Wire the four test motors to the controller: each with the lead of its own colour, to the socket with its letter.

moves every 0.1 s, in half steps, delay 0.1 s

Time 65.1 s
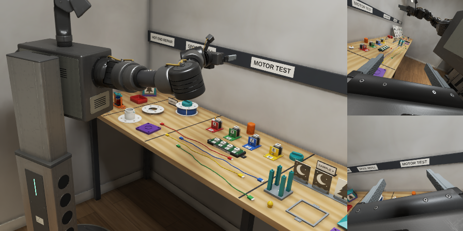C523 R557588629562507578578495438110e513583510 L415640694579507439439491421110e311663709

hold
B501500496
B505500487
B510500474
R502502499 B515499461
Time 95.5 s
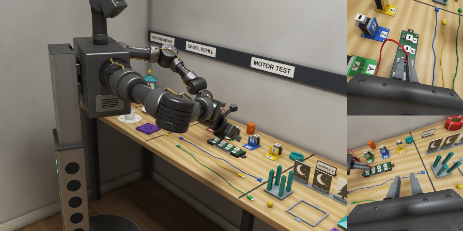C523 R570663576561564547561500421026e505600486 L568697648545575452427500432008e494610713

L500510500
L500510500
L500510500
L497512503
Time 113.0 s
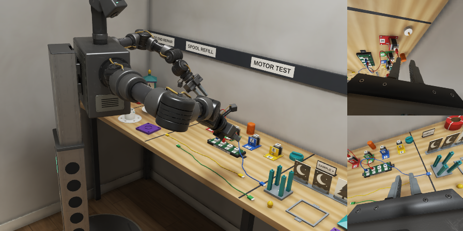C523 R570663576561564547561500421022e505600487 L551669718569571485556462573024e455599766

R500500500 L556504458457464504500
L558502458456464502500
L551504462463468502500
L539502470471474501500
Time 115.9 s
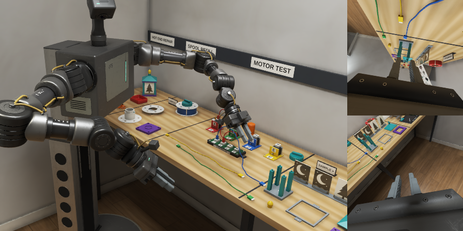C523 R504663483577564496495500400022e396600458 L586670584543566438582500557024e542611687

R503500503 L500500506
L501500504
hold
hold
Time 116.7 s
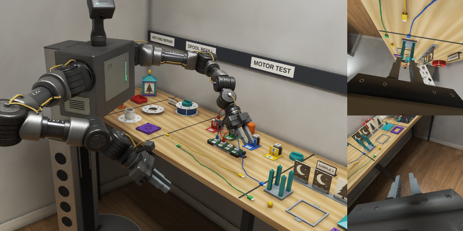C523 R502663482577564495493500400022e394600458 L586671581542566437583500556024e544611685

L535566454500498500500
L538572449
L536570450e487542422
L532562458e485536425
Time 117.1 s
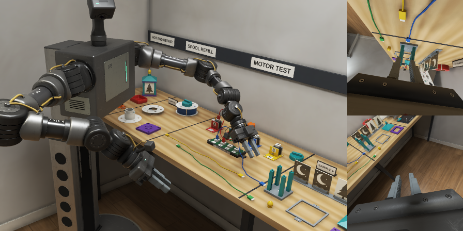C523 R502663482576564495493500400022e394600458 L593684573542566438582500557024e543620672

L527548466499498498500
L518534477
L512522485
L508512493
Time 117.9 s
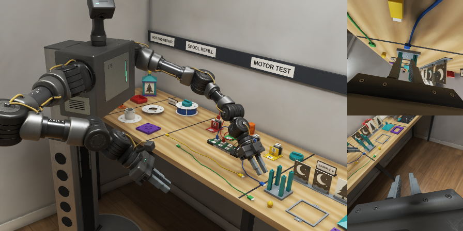C523 R502663482576564495493500400022e394600458 L600697564543565438582500557024e538628656

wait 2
L499512498
L501528497
L501540496
L503540497
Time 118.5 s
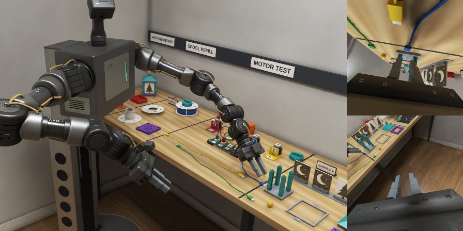C523 R502663482576564495493500400022e394600458 L600699564543565438582500557024e538630655

L501536497
L500526500
L498518501
L500512500
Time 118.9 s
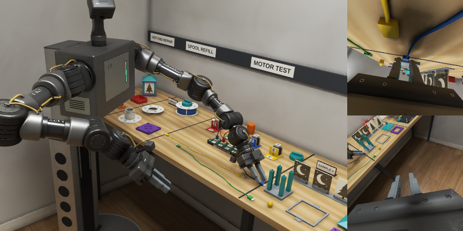C523 R502663482576564495493500400022e394600458 L601706563543565438582500557024e535634651

hold
L500504500
hold
L500504500501500502476
hold
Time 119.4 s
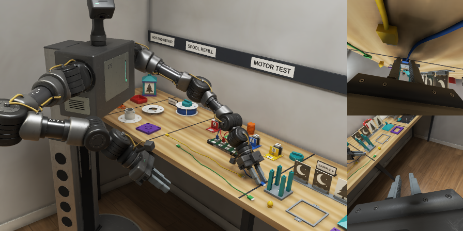C523 R502663482577564495493500400022e394600458 L600707563544565438582500557023e534635651

hold
hold
hold
hold
L500494500
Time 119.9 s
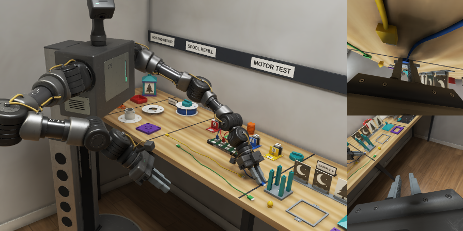C523 R502663482577564495493500400022e394600458 L601707563543565438582500557016e534635650

L500478500
L502460499
L500452500e518464517
L498464501
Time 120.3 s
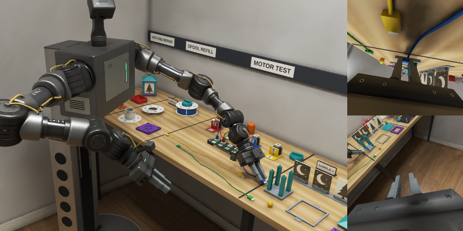C523 R502663482576564495493500400022e394600458 L601702563543566438582500557016e536633652

hold
L500496500
hold
hold
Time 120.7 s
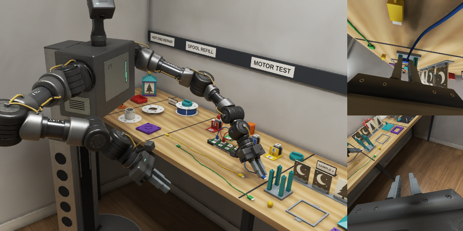C523 R502663482576564495493500400022e394600458 L601699563543566438582500557016e538629654

L499480515510506499500
L499460530522514497500
L501444548532522496500
L501444561540528495500
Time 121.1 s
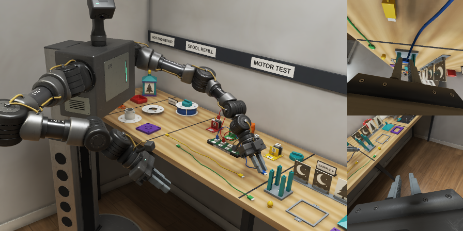C523 R502663482576564495493500400022e394600458 L601694567540571442585494552016e539624656

L501448571545530496500
L503452579547530495500
L503458583549532494500
L501464586549532494500e499422490
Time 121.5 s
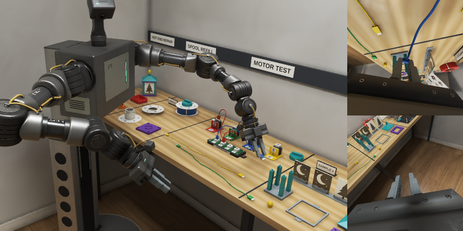C523 R502663482576564495493500400022e394600458 L601683582533585458593477528016e543607658

L501468590549532494500
L501470592549530494500
L502476594549530494500
L503480596549532494500
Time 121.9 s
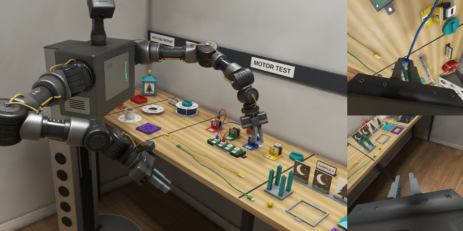C523 R502663482577564495493500400022e394600458 L601677600530594482595469498016e543593657

L503486596549532494500
L501492597549532494500
L503498596549532494500e499490503
L502506594549530494500e502506506
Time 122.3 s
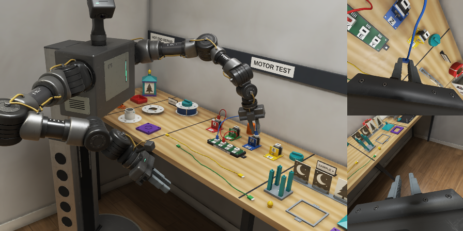C523 R502663482576564495493500400022e394600458 L601674619533594507590471466016e542586657

L506514593549530494500e503516509
L507522590549532494500e506526506
L511534585549532494500
L515542577546530493500
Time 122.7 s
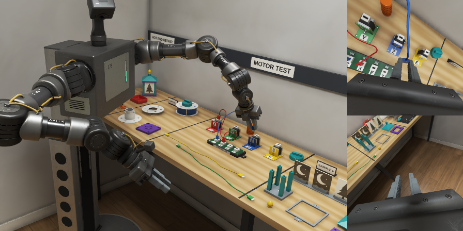C523 R502663482576564495493500400022e394600458 L602678638540587530578485440016e542588659

L520544561536524494500e504550501
L520542546526516496500e503548501
L515532531514510497500e503534503
L509518516508506497500e503522501
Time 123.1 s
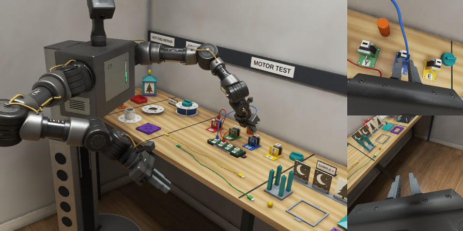C523 R502663482576564495493500400022e394600458 L606687650548577542567498426016e543597659

L504510507e504518505
L503506503e503512503
L501502502500500500500e502506506
L501500502
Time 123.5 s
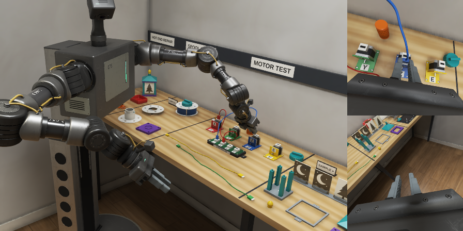C523 R502663482576564495493500400022e394600458 L607689651550575543566499425016e543601660

hold
hold
hold
hold
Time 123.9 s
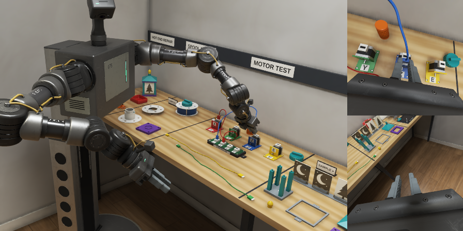C523 R502663482576564495493500400022e394600458 L607689652550575543566499425016e543601660

hold
L506500504
L514500510
L517502513
L517504513
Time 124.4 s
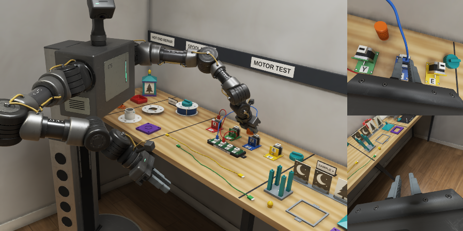C523 R502663482576564495493500400022e394600458 L609689653549575543566500425016e543602661

L514506510e501516508
L509506508e501518510
L504508505
L503510501
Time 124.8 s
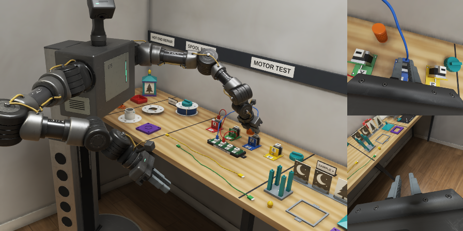C523 R502663482576564495493500400022e394600458 L611690655549576543566500425016e543604662

L500510500
L497510499
L497512499
L495514497
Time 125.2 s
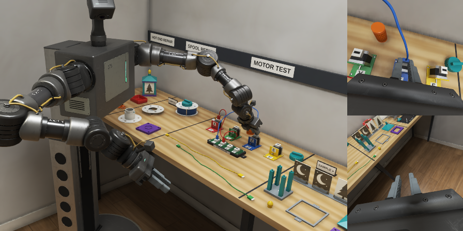C523 R502663482577564495493500400022e394600458 L612691655550575543566499425016e543606662

L491516503
L489518504
L497518497
L503518491
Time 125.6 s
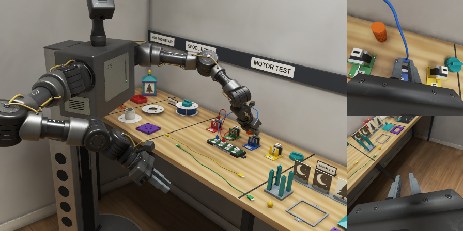C523 R502663482577564495493500400022e394600458 L611692655552574543566498425016e544606663

L502524493
L498532501
L497532503
L496530501
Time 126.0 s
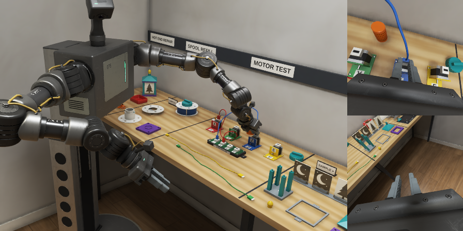C523 R501663482577564495493500400022e394600458 L611693655551573544566499425016e543608661

hold
L496524501
hold
hold
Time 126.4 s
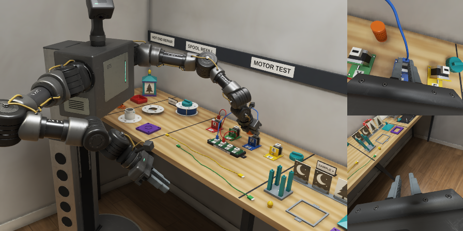C523 R501663482577564495493500400022e394600458 L611693655551573544566499425016e543608661

L498512501
L500500500
L500496500
hold
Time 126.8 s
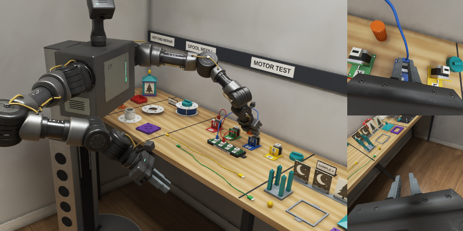C523 R502663482576564495493500400022e394600458 L611693655550575543566500425016e543607662

hold
hold
hold
L499496498
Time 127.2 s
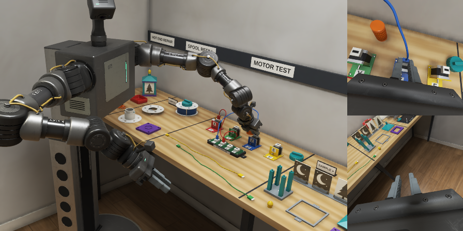C523 R502663482576564495493500400022e394600458 L611693655549576543566499425016e543607662

L499496498500500500510
hold
hold
hold
L497498499
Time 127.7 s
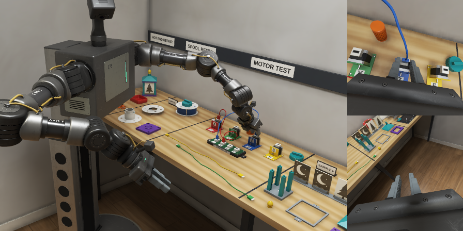C523 R502663482577564495493500400022e394600458 L611692655549576543566499425026e543606662

L489482491498498501500
L477462480496496499500
L462446468487490500500
L452442463478482499500
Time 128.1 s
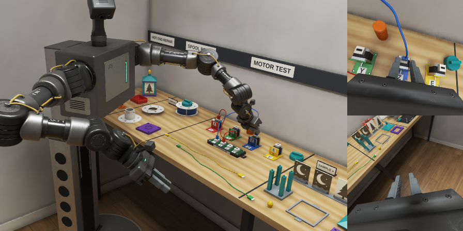C523 R502663482576564495493500400022e394600458 L609689653549576542567498426026e544603663

L451454466466474501500e502448531
L455476473460470501500e501454540
L461490477456466502500e501472548
L464496480456466502500e501482552
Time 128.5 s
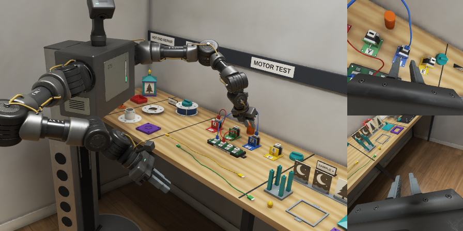C523 R502663482577564495493500400022e394600458 L600679646544584533578483439026e544593669

L466496480456466500500e498478558
L463494479456466500500
L463494477454468501500
L465494476454468501500
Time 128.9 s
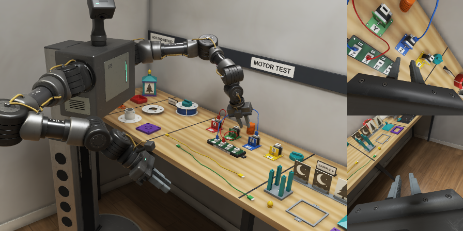C523 R502663482577564495493500400022e394600458 L593678641538591515589468467026e544589680

L465494478456466500500
L467492477456466502500
R500500500 L465492476456468502500
L465490478456468500500
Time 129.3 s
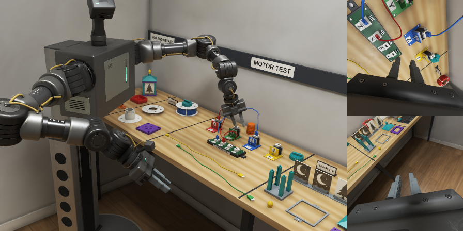C523 R502663482576564495493500400022e394600458 L585677636537593495593463500026e542592694

L465490478456468500500
L467490477456466500500e483522556
L466490475456466500500e485522549
Re500502500 L466488475456468500500e482528548
